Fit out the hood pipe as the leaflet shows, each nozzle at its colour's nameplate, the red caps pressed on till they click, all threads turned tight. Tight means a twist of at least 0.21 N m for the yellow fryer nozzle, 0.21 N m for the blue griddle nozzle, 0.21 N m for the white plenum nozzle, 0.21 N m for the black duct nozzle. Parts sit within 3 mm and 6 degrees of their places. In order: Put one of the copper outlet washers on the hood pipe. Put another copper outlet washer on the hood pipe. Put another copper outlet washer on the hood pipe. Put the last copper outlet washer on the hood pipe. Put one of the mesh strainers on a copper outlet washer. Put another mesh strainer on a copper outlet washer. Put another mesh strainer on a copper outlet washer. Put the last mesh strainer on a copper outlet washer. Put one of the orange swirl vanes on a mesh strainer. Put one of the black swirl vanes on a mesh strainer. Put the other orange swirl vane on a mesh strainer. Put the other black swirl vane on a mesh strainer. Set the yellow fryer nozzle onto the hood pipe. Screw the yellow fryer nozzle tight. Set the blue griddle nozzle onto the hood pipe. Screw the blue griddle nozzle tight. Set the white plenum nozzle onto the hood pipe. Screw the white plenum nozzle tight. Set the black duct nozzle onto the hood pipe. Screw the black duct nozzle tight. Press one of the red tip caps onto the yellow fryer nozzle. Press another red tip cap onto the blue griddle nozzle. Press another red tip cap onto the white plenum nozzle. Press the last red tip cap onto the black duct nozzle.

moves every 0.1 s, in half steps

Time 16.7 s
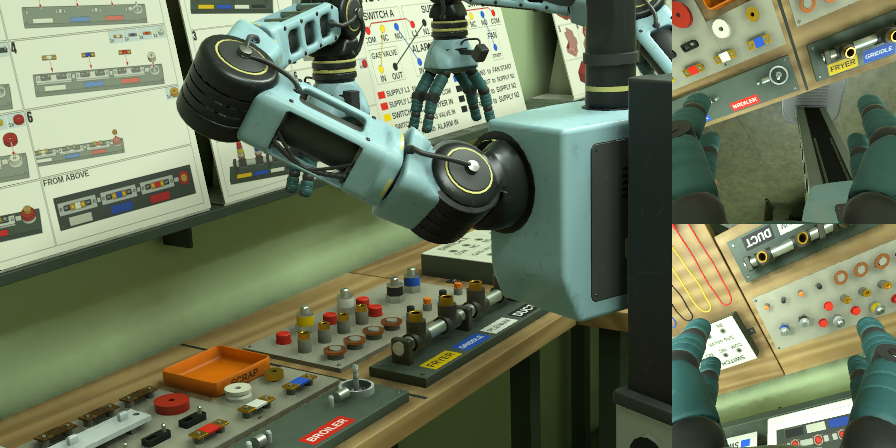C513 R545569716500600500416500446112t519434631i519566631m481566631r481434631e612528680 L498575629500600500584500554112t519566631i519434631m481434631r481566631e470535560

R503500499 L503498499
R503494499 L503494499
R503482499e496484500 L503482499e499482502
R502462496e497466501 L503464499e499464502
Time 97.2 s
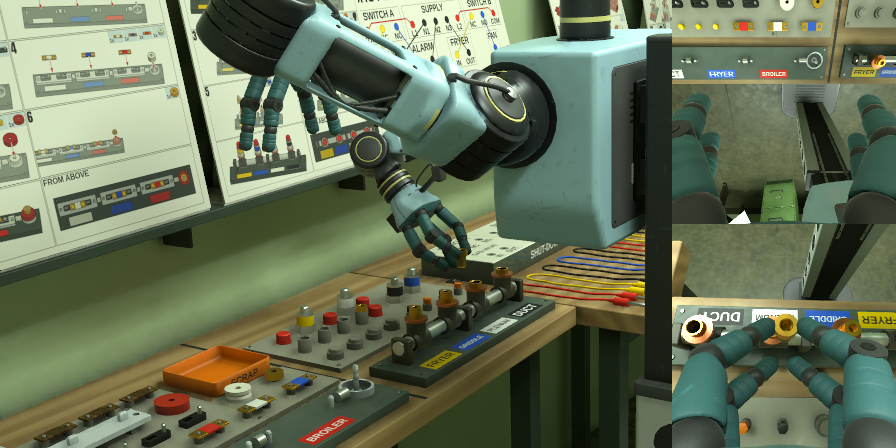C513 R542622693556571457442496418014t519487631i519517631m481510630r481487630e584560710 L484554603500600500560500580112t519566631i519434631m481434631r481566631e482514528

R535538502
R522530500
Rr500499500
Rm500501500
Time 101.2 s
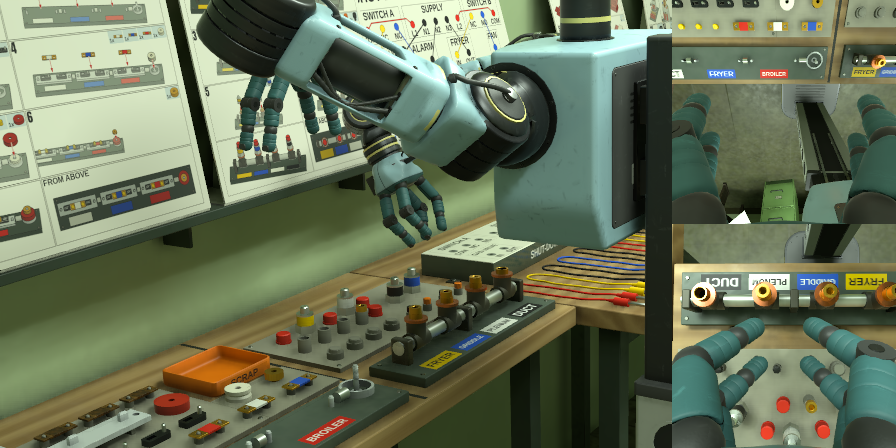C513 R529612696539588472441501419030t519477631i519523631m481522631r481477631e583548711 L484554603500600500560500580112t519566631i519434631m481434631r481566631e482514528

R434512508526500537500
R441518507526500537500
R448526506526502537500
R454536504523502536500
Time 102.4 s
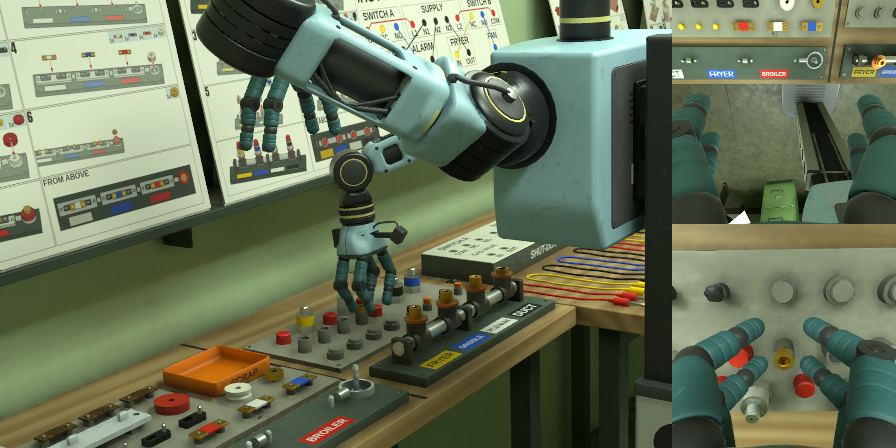C513 R507642699509599494441500420030t519477631i519523631m481522631r481477631e575560706 L484554603500600500560500580112t519566631i519434631m481434631r481566631e482514528

R503508499
hold
hold
hold
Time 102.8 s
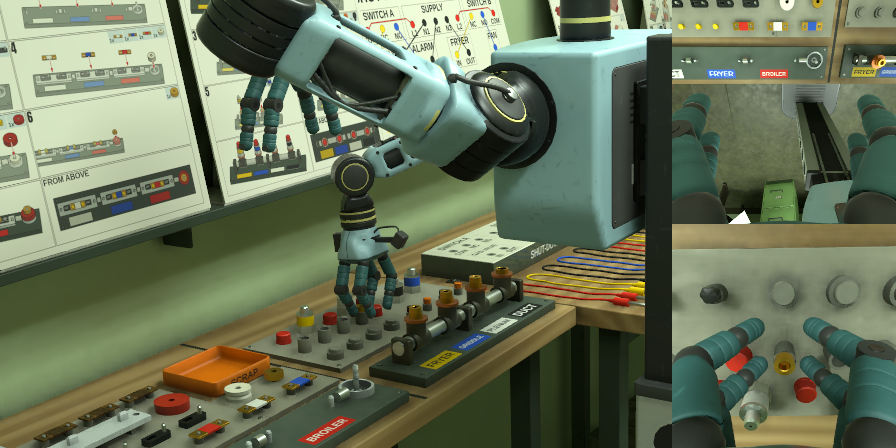C513 R507643699508599494441500420030t519477631i519523631m481522631r481477631e575561706 L484554603500600500560500580112t519566631i519434631m481434631r481566631e482514528

R503498499t500504500i500494499m500496500r500505500
hold
Rt500504500i500495500m500496500r500505500
Rt500504500i500496500m500496500r500505500
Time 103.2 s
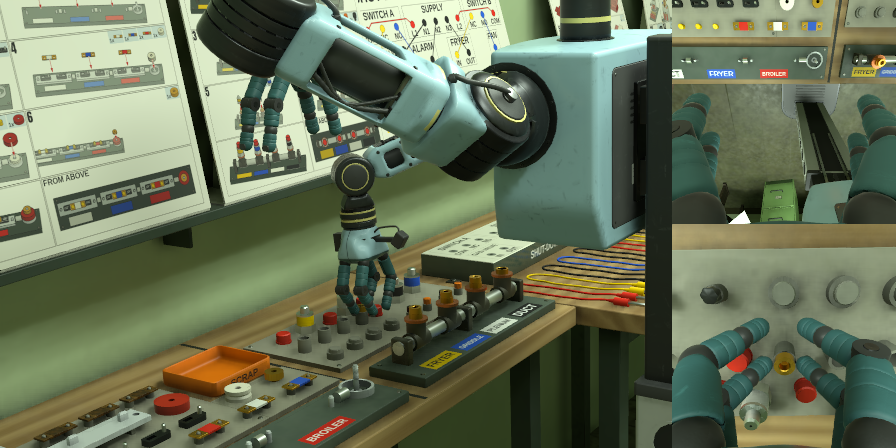C513 R507643699508599494441500420020t519482631i519518631m481518631r481482631e575561706 L484554603500600500560500580112t519566631i519434631m481434631r481566631e482514528

Rt500504500i500496500m500496500r500504500
Rt500502500i500499500m500499500r500501500
Rt500501499i500496498m500496498r500505498
Rt500503498i500492497m500491497r500509496
hold
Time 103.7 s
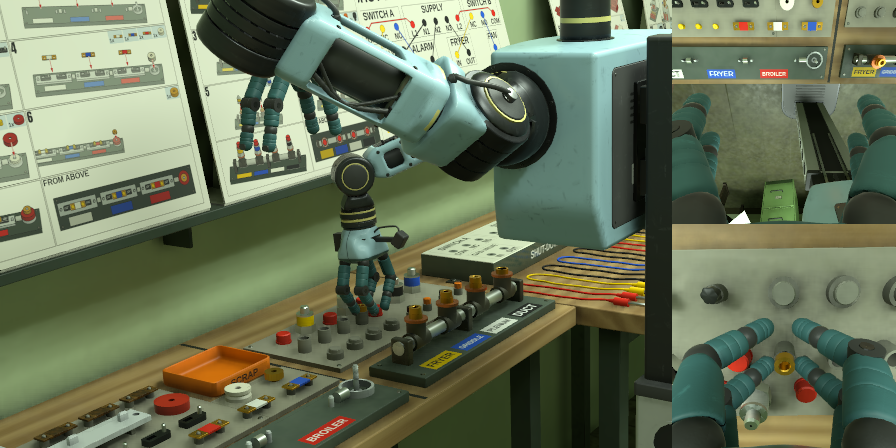C513 R507643699508599494441500420011t519485630i519513629m481516630r481485631e575561706 L484554603500600500560500580112t519566631i519434631m481434631r481566631e482514528

Rt500504499i500494498m500491497r500509497
Rt500502500
hold
Rr500509497
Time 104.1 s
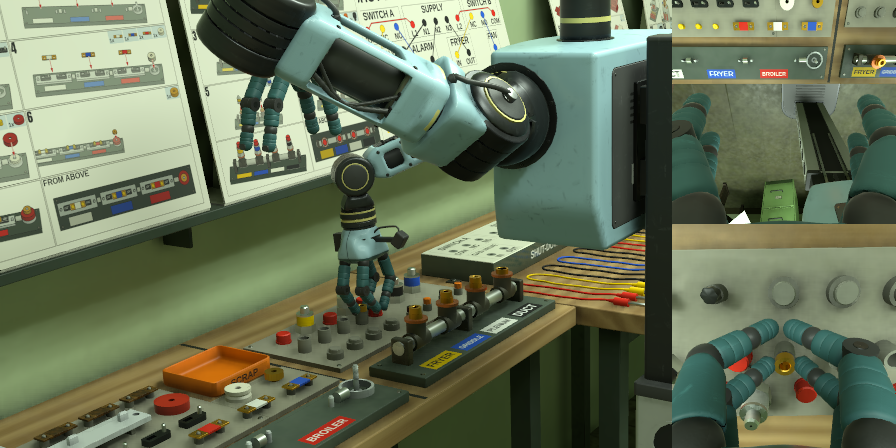C513 R507643699508599494441500420002t519488629i519507628m481516630r481485630e575561706 L484554603500600500560500580112t519566631i519434631m481434631r481566631e482514528

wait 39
R503496499
R503490499e496490500
R503482499
R502476501
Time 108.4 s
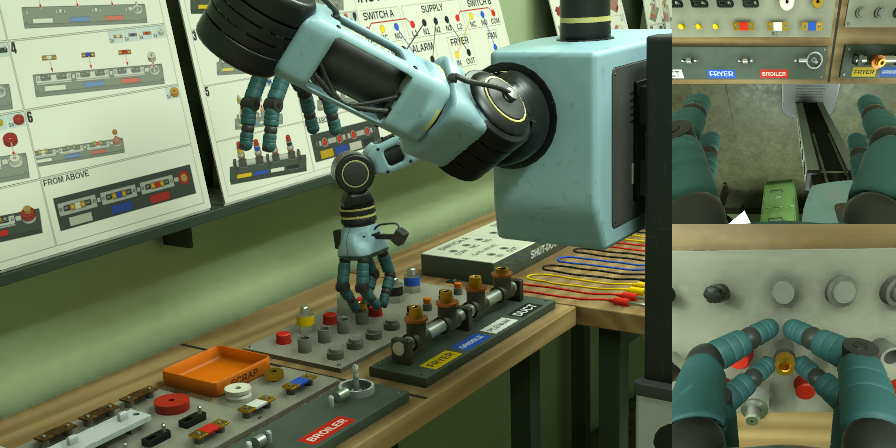C513 R507641699508599494441500420002t519488629i519507628m481516630r481485630e575559706 L484554603500600500560500580112t519566631i519434631m481434631r481566631e482514528

R503470499
R503468499
R503468499
R502472501
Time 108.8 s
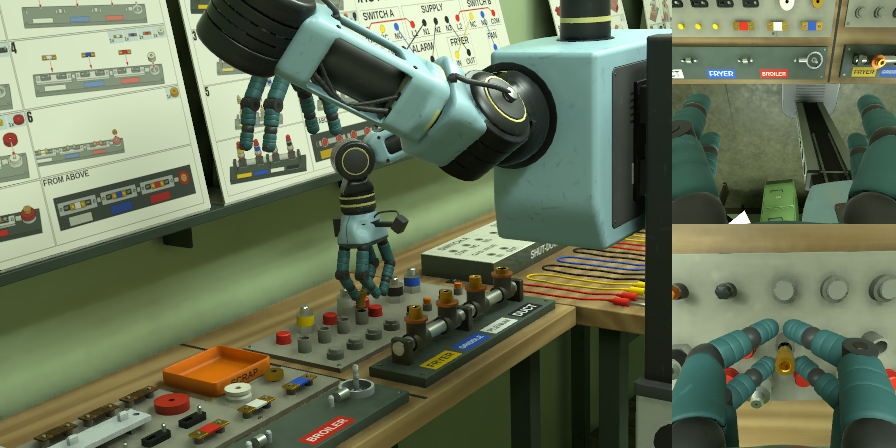C513 R507636699508599494441500420002t519488629i519507628m481516630r481485630e576557707 L484554603500600500560500580112t519566631i519434631m481434631r481566631e482514528

R501482498
hold
hold
hold
R503476499
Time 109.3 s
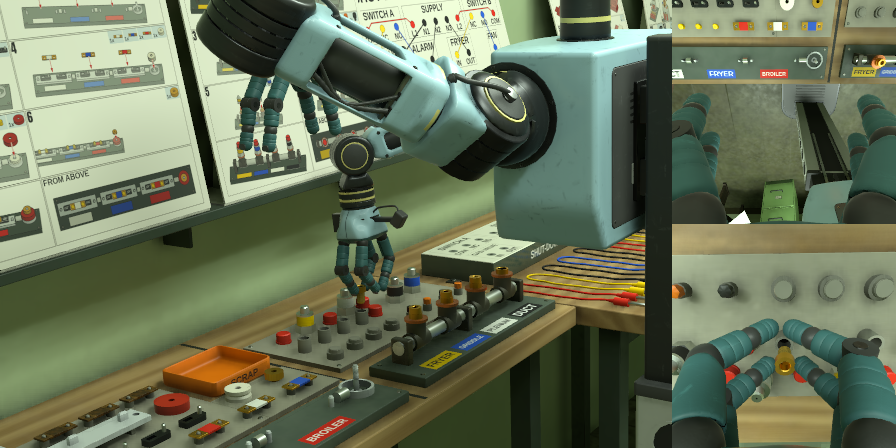C513 R507634699508599494441500420002t519488629i519507628m481516630r481485630e576556707 L484554603500600500560500580112t519566631i519434631m481434631r481566631e482514528

R506452501
R525428503
R549422504
R579432507e575462532
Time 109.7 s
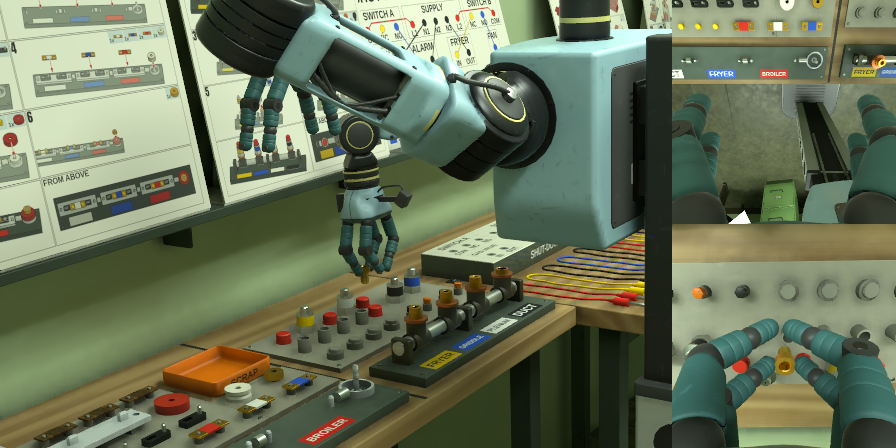C513 R510624700508600494441500420002t519488629i519507628m481516630r481485630e581552710 L484554603500600500560500580112t519566631i519434631m481434631r481566631e482514528

R602454510e593470532
R616476512e604480529
R621490512
R623496513
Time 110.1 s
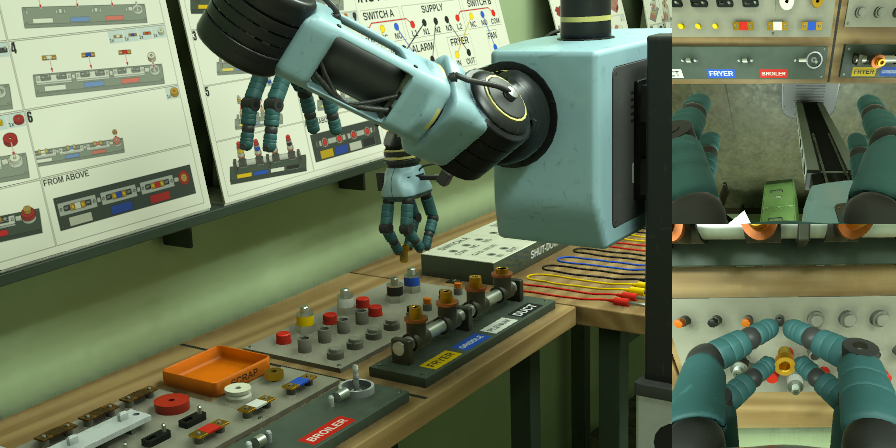C513 R529618702507600495441500420002t519488629i519507628m481516630r481485630e599547715 L484554603500600500560500580112t519566631i519434631m481434631r481566631e482514528

R624500512
R624500512
R624502512
R619506512
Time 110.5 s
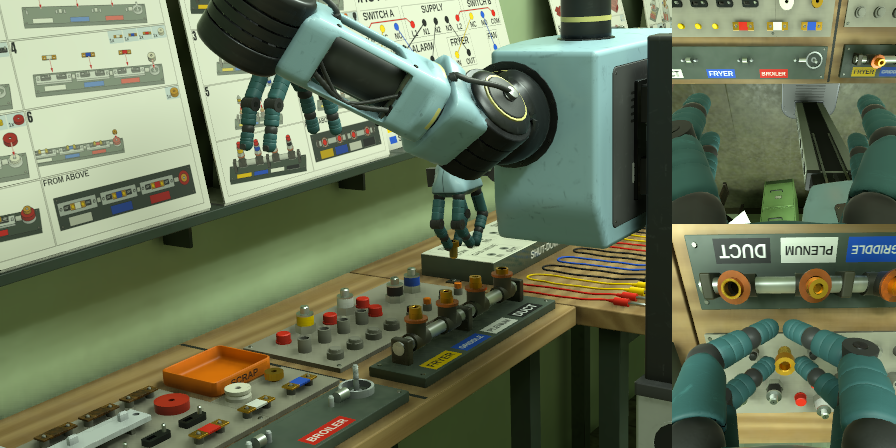C513 R547618704507600494441500420002t519488629i519507628m481516630r481485630e621548715 L484554603500600500560500580112t519566631i519434631m481434631r481566631e482514528

R611512510
R588520507
R563526504
R535522502
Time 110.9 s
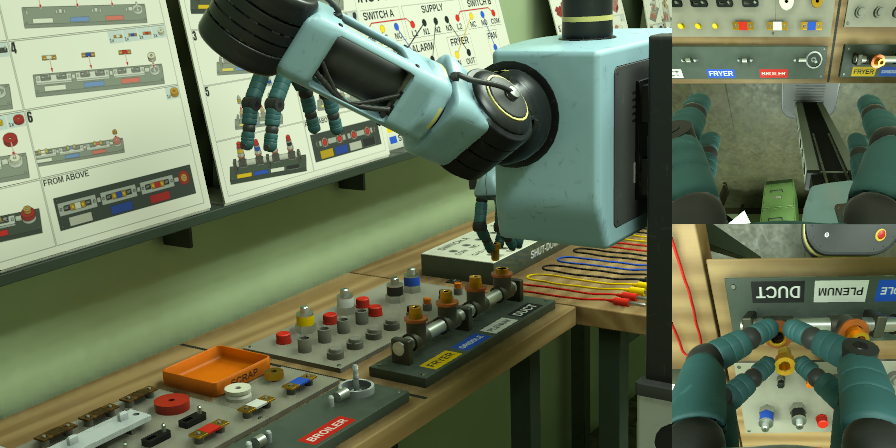C513 R566621706507600494441499420002t519488629i519507628m481516630r481485630e636549710 L485554603500600500560500580112t519566631i519434631m481434631r481566631e482514528

hold
hold
hold
hold
hold
